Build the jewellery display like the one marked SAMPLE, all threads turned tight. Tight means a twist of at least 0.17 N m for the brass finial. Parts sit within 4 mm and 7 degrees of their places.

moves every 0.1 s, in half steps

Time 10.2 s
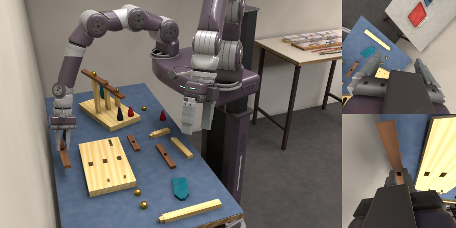C528 R389687538494594465589521541024e424575579 L511620456488594468444467424094e536518522

R487452603504484498500
R484460607504484498500
R480472609504484498500
R477484610504482498500
R475494611502480499500
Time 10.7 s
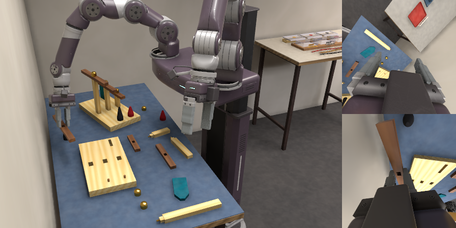C528 R384678565500594467582519554024e420565597 L511620456488594468444467424094e536518522

R476500613502480499500
R479502616502482499500
R483508614500482500500
R489518609500482500500
R494532600499484498500
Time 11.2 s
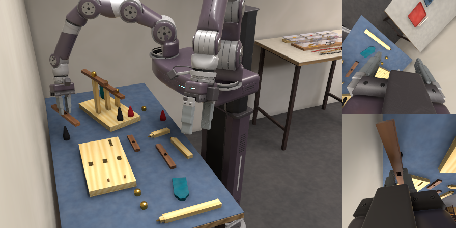C528 R379680594506594466571520567024e415569616 L511620457488594468444467424094e536518522

R499550591497486499500
R502566579497488499500
R504574565498490501500
R505570548501492502500
R506556532501494502500
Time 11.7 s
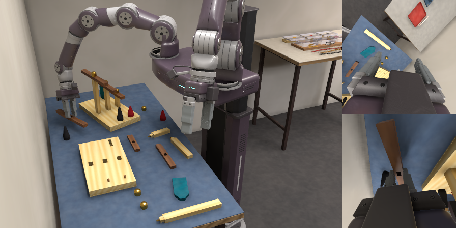C528 R379696613510593465564521574024e412585629 L511620457488594468444467424094e536518522

R505538520
R502522510
R504508503500500500500
R502502499
hold
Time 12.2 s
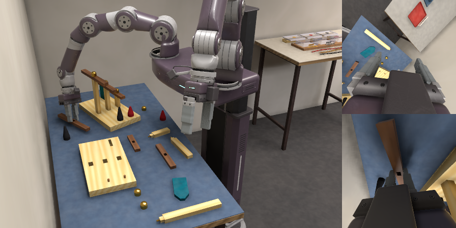C528 R379702615511593465563521575024e412591630 L511620457488594468444467424094e536518522

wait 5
R504498498
hold
hold
R502496499
hold
hold
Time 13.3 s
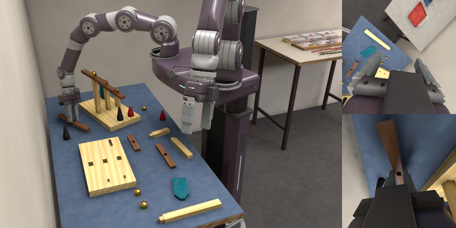C528 R379702615511593465563521575024e411591630 L511620457488594468444467424094e536518522

R503500501
R503502501
R502504499
R502506499
R502506499
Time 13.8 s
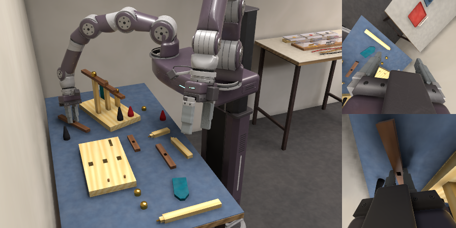C528 R379704615511593465563521575024e411593630 L511620457488594468444467424094e536518522

R503506501
R503506501
R503508501
R500508500
R502498499
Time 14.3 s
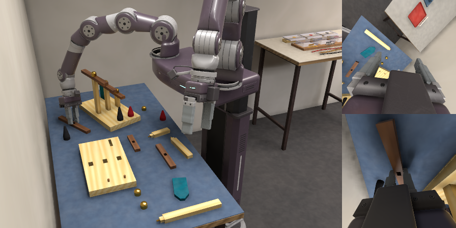C528 R379705615511593465563521575024e411595630 L511620457488594468444467424094e536518522

hold
hold
R501498502
hold
hold
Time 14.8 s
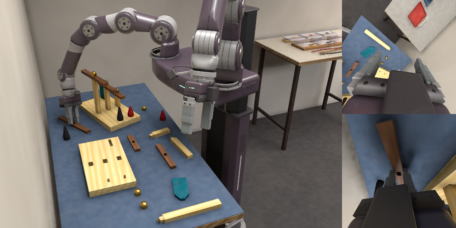C528 R379705615511593465563521575024e411594630 L511620457488594468444467424094e536518522

R502498499500500500520
hold
hold
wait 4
R501494502
R500488504
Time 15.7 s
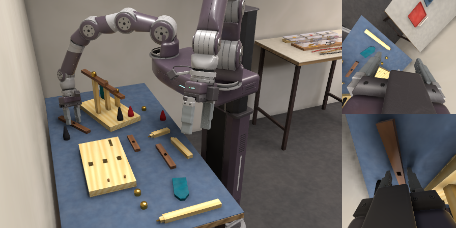C528 R379705615511593465563521575044e411594630 L511620457488594468444467424094e536518522

R501478506
R500468509
R499452512
R498440514
R500436513
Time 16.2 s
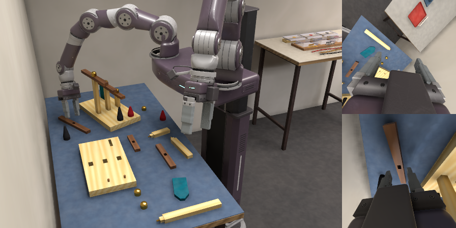C528 R378696617511593465563521575044e412585632 L511620457488594468444467424094e536518522

R501440511
R501454506
R500468504
R501482502
hold
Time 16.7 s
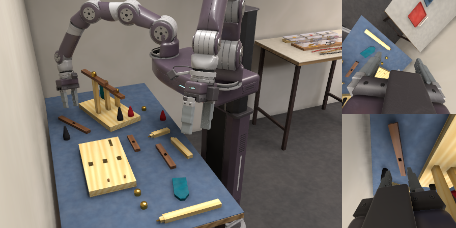C528 R378685619511593465563521575044e414577633 L511620457488594468444467424094e536518522

hold
hold
R503498496500504500512
R503498492499510498500
R504500485501518497500
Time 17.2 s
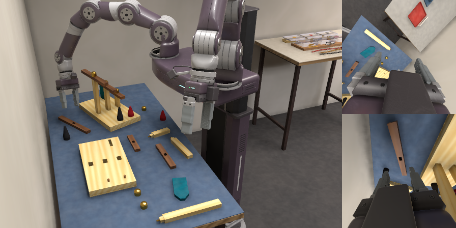C528 R378685618510593464569520570056e414576632 L511620457488594468444467424094e536518522

R503500479500524496500
R503500474500532496500
R504502471499536494500
R503502470499538494500
R504502467499538494500
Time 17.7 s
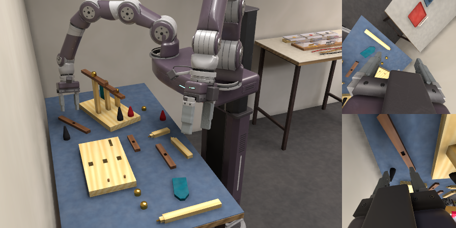C528 R379686611504593462587516548056e414575629 L511620457488594468444467424094e536518522

R503502470499538494500
R505502469501538493500
R505502469501538493500
R503502470499538494500
R503502470499538494500
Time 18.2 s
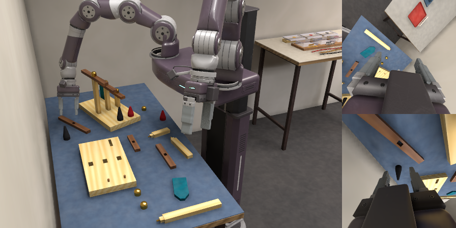C528 R379687603497593463599509514056e415573623 L511620457488594468444467424094e536518522

R505502469499538494500
R505502469499540494500
R503502470499538494500
R503502470499538494500
R504504471499536494500
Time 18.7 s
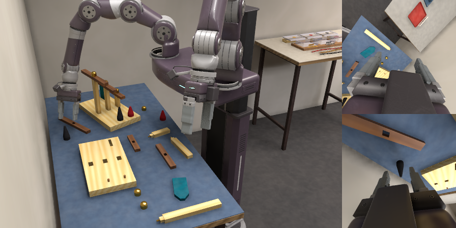C528 R380689594490593465598503479056e415572617 L511620457488594468444467424094e536518522

R504506476500530496500
R501508479500524496500
R501510484499516498500
R499512489499508498500
R499508494
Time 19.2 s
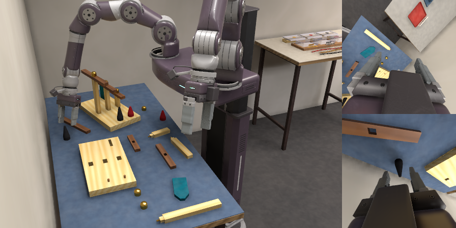C528 R380692590487594467593500463056e415574612 L511620457488594468444467424094e536518522

R501504497
R502502499
hold
hold
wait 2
R500510496
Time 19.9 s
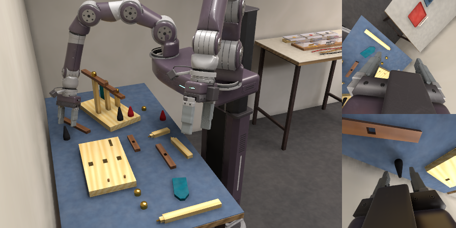C528 R380693590487594467593500463056e415575612 L511620457488594468444467424094e536518522

R498522492
R496536486501502502500
R494544483
R494546483
R493540486
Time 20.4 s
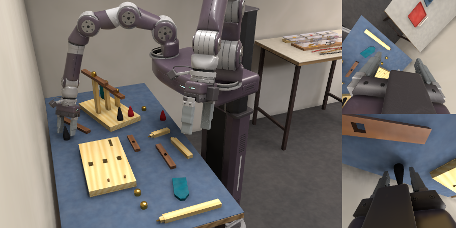C528 R378703586487594468593500463056e413584609 L511620456488594468444467424094e536518522

R496526491
R500512496
R501502497
hold
R500498500
hold
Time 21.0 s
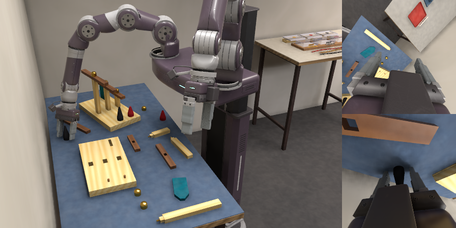C528 R378706584487594468593500463056e413589608 L511620457488594468444467424094e536518522

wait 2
R503498501500500500460
R503498501500500500460
R503498501500500500460
R501498502500500500471
hold
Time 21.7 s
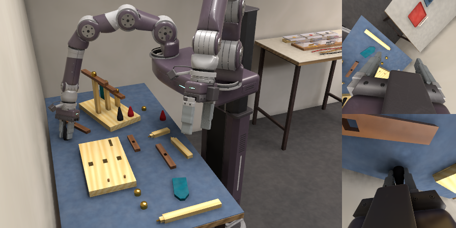C528 R377706585487594468593500463029e413589608 L511620457488594468444467424094e536518522

hold
R503494501
R503486501
R505472496500498500500
R511458486500496500500
R524450471500492500500
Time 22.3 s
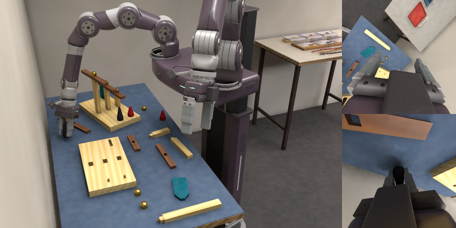C528 R378701583487594467593501464029e414584607 L511620457488594468444467424094e536518522

R537446452500488500500
R550450432500484500500
R561460418499480498500
R568468410497478499500
R571474407497476499500
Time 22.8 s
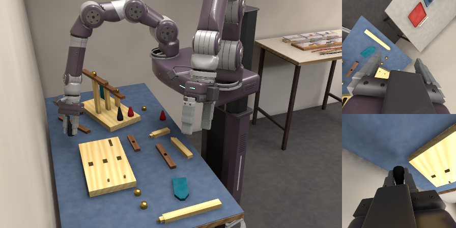C528 R391690566491594466598501478029e421572595 L511620456488594468444467424094e536518522

R573480406499476498500
R573486406499476498500
R573490406499476498500
R573492406497476499500
R571494407497476499500
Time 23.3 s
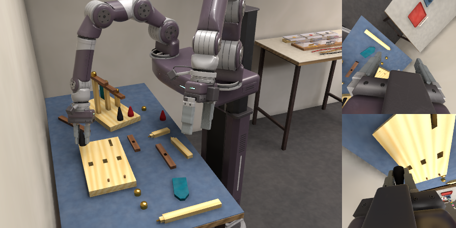C528 R410687541500594465600500500029e432568577 L511620456488594468444467424094e536518522

R574496408499474498500
R574496408500474500500
R572496409498476501500
R571498411497476499500
R567504418499478498500
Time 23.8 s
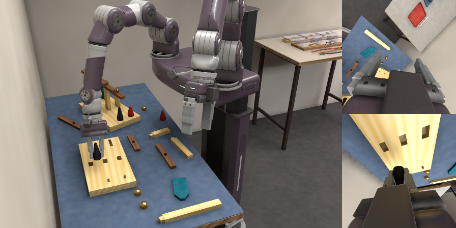C528 R428686517507594466598500522029e443570561 L511620456488594468444467424094e536518522

R557512429500480500500
R543522446498486501500
R526526466497490499500
R513528485
R503522496
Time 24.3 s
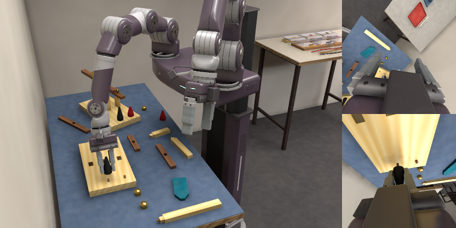C528 R438692504512594467594500533029e449577553 L511620456488594468444467424094e536518522

R500512500
R499506503
hold
hold
hold
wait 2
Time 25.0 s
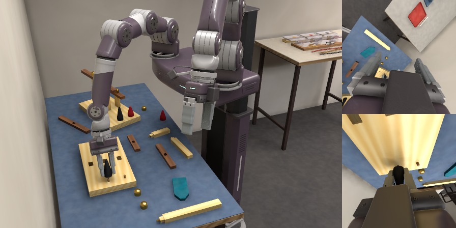C528 R438694504512594467594500533029e449579553 L511620456488594468444467424094e536518522

hold
hold
R500498504
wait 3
R502500499
R503502496
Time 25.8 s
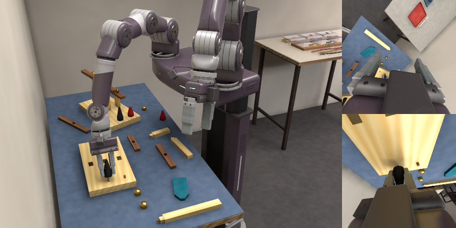C528 R438694504512594467594500533029e449580553 L511620456488594468444467424094e536518522

R502504495
R501504493
R502504495499500503500
hold
R501500502
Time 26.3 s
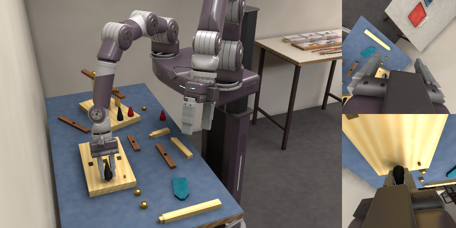C528 R439696502511594467594501533029e449581552 L511620456488594468444467424094e536518522

hold
R501498502
hold
R501498502
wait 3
R501500502
hold
R503504501
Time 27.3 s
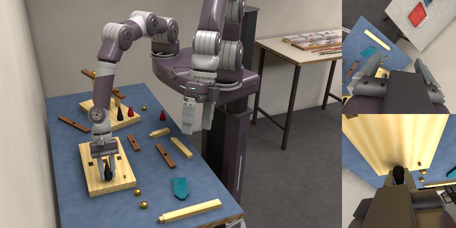C528 R439696502511594466594501533029e449582552 L511620456488594468444467424094e536518522

R501506502501500497500
R501508502
R501508502500500500500
R501508502
R501508502
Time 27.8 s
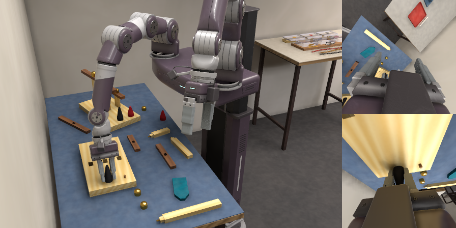C528 R439698501511594467594500533029e449584551 L511620456488594468444467424094e536518522

R501508502
R499506503
R501498502
hold
R499498503
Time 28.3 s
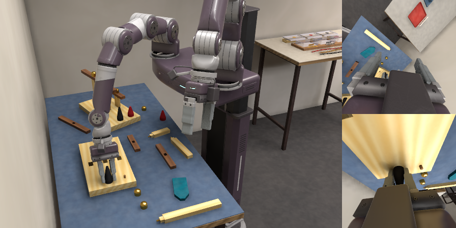C528 R439699501511594467594500533029e449585551 L511620456488594468444467424094e536518522

hold
hold
hold
R502498504500500500519 L502498504500500500460
L502498504500500500460
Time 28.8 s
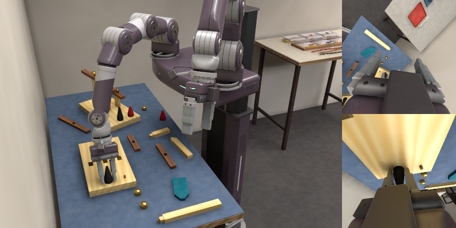C528 R439699501511594467594500533047e449585551 L511620456488594468444467424080e536518522

L499498503500500500460
L499498503500500500485
hold
R500494504 L502500504499504498500
R498488505 L502506504500508496500
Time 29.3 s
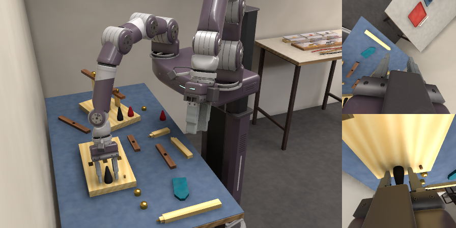C528 R438698502511594467594500533048e449584551 L511621456488594469441468426050e535519521

R497476512 L500518504505516491500
R494460520 L498530505507526488500
R489446534501500502500 L499540507510536484500
R484436552503502505500 L500548509512542479500
R480434569505502506500 L502552510514546478500
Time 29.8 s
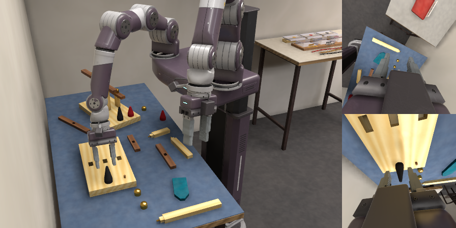C528 R436686510509594468595502532048e448573555 L511631457495598480419484444050e532522513

R473436583508502507500 L503552512515548480500
R470440591509502509500 L504552514515548480500
R468444597509504509500 L504554514515550480500
R470446600509504509500 L507554514516550482500
R470446600510504511500 L508554516518548483500
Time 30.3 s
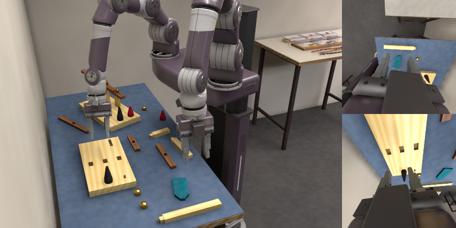C528 R427671533500596473595508530048e446554569 L512646460507600494401506485050e525530500

R469444599510502511500 L510552517519548484500
R470446600510504511500 L510552517519548484500
R470448600510504511500 L511552519517548485500
R469446599510504511500 L514552520520550486500
R470446600511504510500 L516550519521550488500
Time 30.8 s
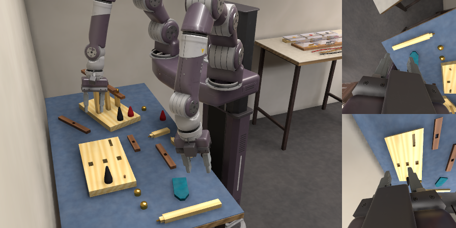C528 R419656558490598480595516528048e447538585 L515660464521598506407518532050e517541490

R470448600511504510500 L516550519521548488500
R470448600510504511500 L516550521523548487500
R470448600510504511500 L519550522524548489500
R470448600510504511500 L522550523524548491500
R470448600510504511500 L522548523524546491500
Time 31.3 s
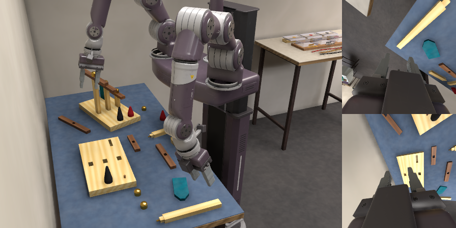C528 R411642582480597488594523526048e452525602 L520674469536592515432515572050e511555482

R468446601510504511500 L522546523524546491500
R469444603511504510500 L523546525526544490500
R466442602512504512500 L519542522523538492500
R467442599510504513500 L517538517519530493500
R470446591509504509500 L512530512512522497500
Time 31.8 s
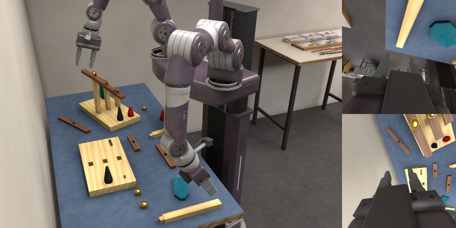C528 R402627607470595496592530525048e463519615 L524686474549585519462502592050e505569478

R474454581508504507500 L508524507506512499500
R481464564508502507500 L504516505
R487474544507502506500 L501508502500502500500
R492484526 L500504500
hold
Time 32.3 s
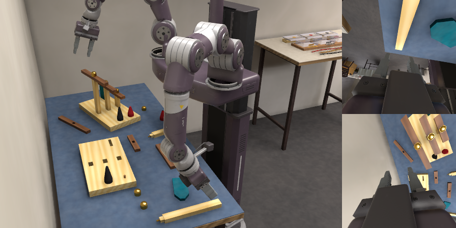C528 R399620619466594500591533525048e467517619 L525689475550585518466500594050e504573477

R500498504
hold
hold
hold
L503500501
L500512500
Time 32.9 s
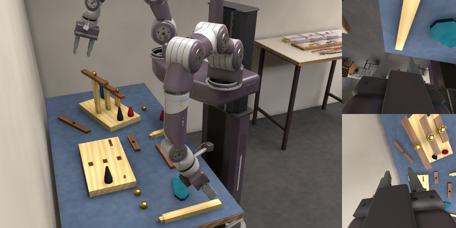C528 R399620619466594501591532525048e467517619 L525690475550585518466500594050e504573477

L500526500
L497540499
L497552499
L497552499
L499546498
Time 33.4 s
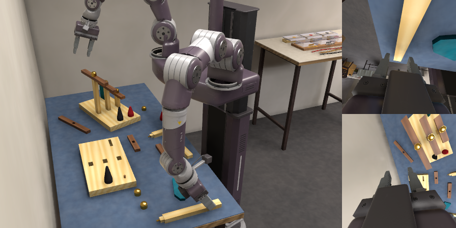C528 R398620619466594501591532525048e467517619 L524702474550585518466500594050e503584475

L500528500
L501514502
R502498504
L500500500
hold
hold
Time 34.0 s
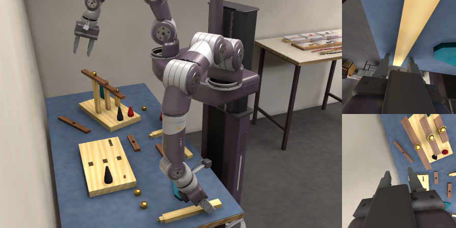C528 R398620619466594501591532525048e467517619 L524705474550585518466500594050e502588475

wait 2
L503498501500500500460
L503498501500500500460
L501498502500500500460
L501498502500500500475
hold
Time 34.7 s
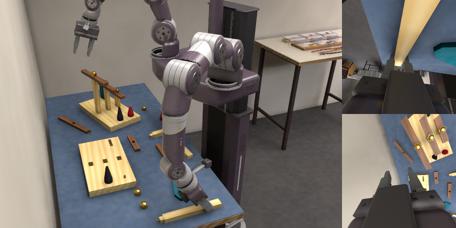C528 R398620619466594501591532525048e467517619 L524705474550585518466500594025e502588475

L500492500
L498482501
L492466506500498504500
L482456513499494507500
L458452520500492513500
